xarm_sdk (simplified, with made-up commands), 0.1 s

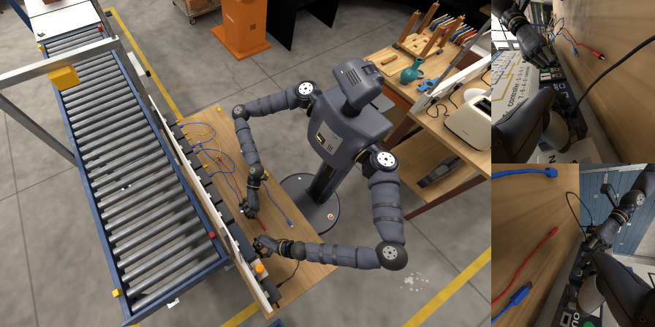R 579 21 85, 77 0 -64, 0 100 0, 12, tips 17 28 106, 18 66 108, 6 43 74, -10 40 66, -21 39 60. L 623 198 82, 76 -2 -65, 3 100 0, 2, tips 20 -34 107, 18 -57 109, 7 -45 63, -10 -43 56, -22 -42 50. Base. Camera 742 351 1227, -24 -43 -87, -85 52 -2
right.set_servo_cartesian([578.5, 20.6, 85.0, 179.9, 49.9, 179.9])
right.set_gripper_position(105)
right.move_thumb(17.2, 27.9, 106.4)
right.move_index(17.5, 66.2, 108.0)
right.move_middle(6.3, 43.2, 74.3)
right.move_ring(-9.9, 40.3, 65.7)
right.move_little(-21.4, 39.1, 59.5)
left.set_servo_cartesian([623.1, 198.0, 82.4, 179.8, 49.6, 178.4])
left.set_gripper_position(15)
left.move_thumb(19.7, -34.1, 107.4)
left.move_index(18.4, -56.8, 108.5)
left.move_middle(6.7, -44.8, 62.5)
left.move_ring(-9.9, -43.0, 55.9)
left.move_little(-22.4, -42.3, 50.5)
base.move(0.0, 0.0, 0.0)

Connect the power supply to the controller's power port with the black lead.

right.set_servo_cartesian([578.1, 20.4, 85.3, 179.9, 50.0, 179.9])
right.set_gripper_position(102)
right.move_thumb(17.1, 28.1, 106.3)
right.move_index(16.8, 66.0, 108.0)
right.move_middle(6.3, 43.4, 73.9)
right.move_ring(-9.9, 40.3, 65.8)
right.move_little(-21.1, 39.5, 59.4)
left.set_servo_cartesian([621.5, 197.6, 82.4, 179.8, 49.6, 178.3])
left.set_gripper_position(3)
left.move_thumb(19.7, -41.1, 104.4)
left.move_index(19.5, -50.8, 105.5)
left.move_middle(6.7, -44.8, 62.4)
left.move_ring(-10.8, -43.2, 56.2)
left.move_little(-22.1, -42.4, 50.3)
base.move(0.1, 0.0, 0.0)
